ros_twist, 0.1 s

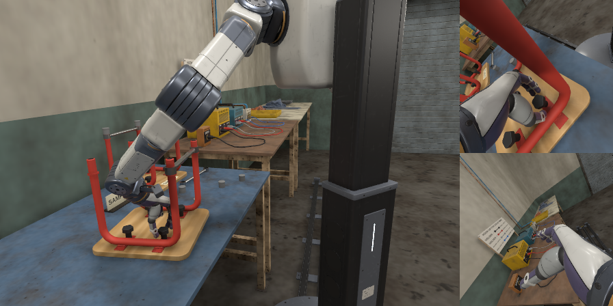R 570 -232 1260, 85 46 -25, 49 -86 11, 96, tips 15 -12 123, 21 106 124, 4 106 125, -13 107 122, -28 104 102. L 162 488 778, 0 0 -100, -58 82 0, 42, tips 15 -18 124, 24 -75 125, 6 -75 125, -10 -40 66, -21 -39 60. Base. Camera -620 613 1201, 88 -40 -25, -43 -90 -4

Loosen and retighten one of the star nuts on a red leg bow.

right_twist: {linear: {x: 0.000, y: 0.000, z: 0.000}, angular: {x: 0.00, y: 0.00, z: 0.00}}
right_gripper: {position: 0.096}
right_thumb: {thumb_x: 0.000, thumb_y: 0.000, thumb_z: 0.000}
right_index: {index_x: 0.000, index_y: 0.000, index_z: 0.000}
right_middle: {middle_x: 0.000, middle_y: 0.000, middle_z: 0.000}
right_ring: {ring_x: 0.000, ring_y: 0.000, ring_z: 0.000}
right_little: {little_x: 0.000, little_y: 0.000, little_z: 0.000}
left_twist: {linear: {x: 0.000, y: 0.000, z: 0.000}, angular: {x: 0.01, y: -0.03, z: -0.02}}
left_gripper: {position: 0.042}
left_thumb: {thumb_x: 0.000, thumb_y: 0.000, thumb_z: 0.000}
left_index: {index_x: 0.000, index_y: 0.000, index_z: 0.000}
left_middle: {middle_x: 0.000, middle_y: 0.000, middle_z: 0.000}
left_ring: {ring_x: 0.000, ring_y: 0.000, ring_z: 0.000}
left_little: {little_x: 0.000, little_y: 0.000, little_z: 0.000}
cmd_vel: {linear: {x: 0.000, y: 0.000}, angular: {z: 0.00}}
